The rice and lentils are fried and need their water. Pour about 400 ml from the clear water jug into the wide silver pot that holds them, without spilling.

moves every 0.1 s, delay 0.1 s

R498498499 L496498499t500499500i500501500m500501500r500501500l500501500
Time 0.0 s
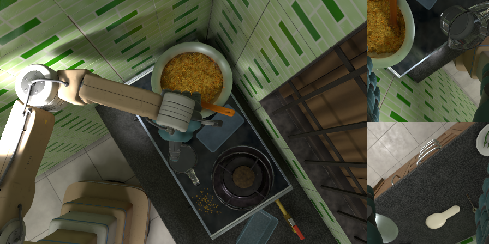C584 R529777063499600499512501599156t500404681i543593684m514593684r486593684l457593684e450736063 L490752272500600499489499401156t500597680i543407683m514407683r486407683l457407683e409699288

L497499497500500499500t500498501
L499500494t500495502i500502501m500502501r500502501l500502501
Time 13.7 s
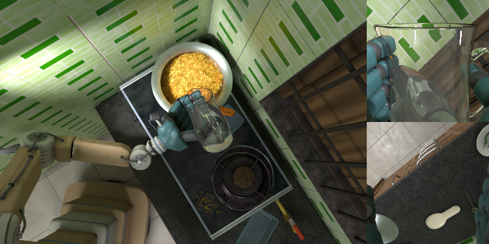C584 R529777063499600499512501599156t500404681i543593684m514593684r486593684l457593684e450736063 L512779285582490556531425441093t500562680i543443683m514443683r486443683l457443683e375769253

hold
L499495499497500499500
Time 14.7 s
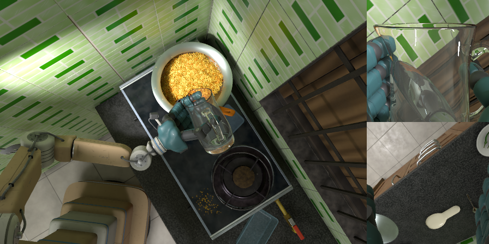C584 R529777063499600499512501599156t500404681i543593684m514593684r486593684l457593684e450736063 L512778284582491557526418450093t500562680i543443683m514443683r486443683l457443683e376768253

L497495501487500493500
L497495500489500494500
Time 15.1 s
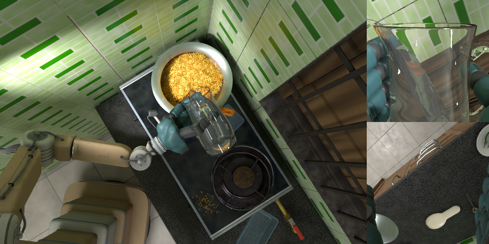C584 R529777063499600499512501599156t500404681i543593684m514593684r486593684l457593684e450736063 L511778285581493558518409463093t500562680i543443683m514443683r486443683l457442683e376768254

L498495500494500497500
L498495499495500497500
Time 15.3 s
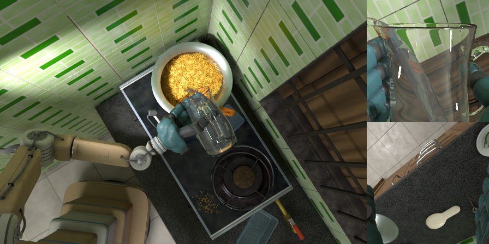C584 R529777063499600499512501599156t500404681i543593684m514593684r486593684l457593684e450736063 L511778285581493558517408465093t500562680i543443683m514443683r486443683l457442683e376768254

L499496499
L499496499496500498500
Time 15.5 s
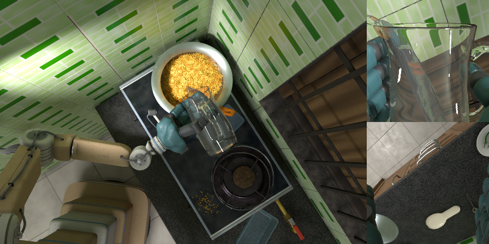C584 R529777063499600499512501599156t500404681i543593684m514593684r486593684l457593684e450736063 L511778285581493559515407467093t500562680i543443683m514443683r486443683l457443683e375768254

L499495499495500498500
L498495499
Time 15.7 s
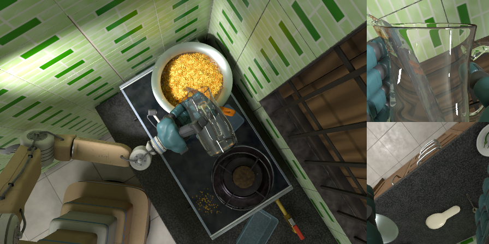C584 R529777063499600499512501599156t500404681i543593684m514593684r486593684l457593684e450736063 L511778286581493559515407468093t500562680i543443683m514443683r486443683l457443683e376768254

L498495499496500498500
L498496500
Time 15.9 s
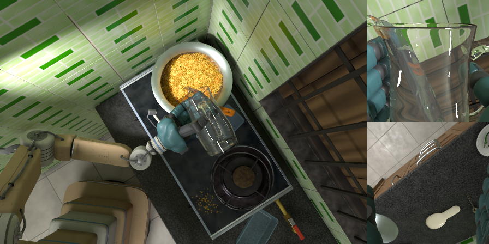C584 R529777063499600499512501599156t500404681i543593684m514593684r486593684l457593684e450736063 L511778286581493559514406469093t500562680i543443683m514443683r486443683l457443683e376768254

L498496500496500498500
hold
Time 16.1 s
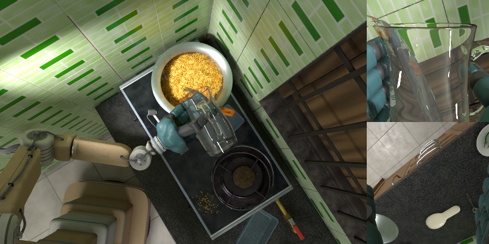C584 R529777063499600499512501599156t500404681i543593684m514593684r486593684l457593684e450736063 L511778286581493559514406470093t500562680i543443683m514443683r486443683l457443683e376768254

L499496499496500499500
L499495499495500499500
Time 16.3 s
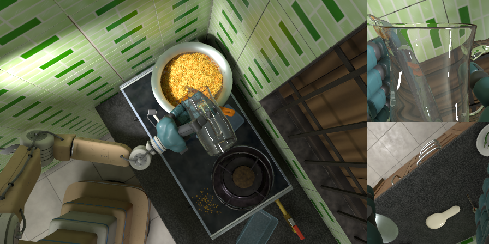C584 R529777063499600499512501599156t500404681i543593684m514593684r486593684l457593684e450736063 L511778286581493559513405471093t500562680i543443683m514443683r486443683l457443683e375768254

L498495499
L498495499496500498500
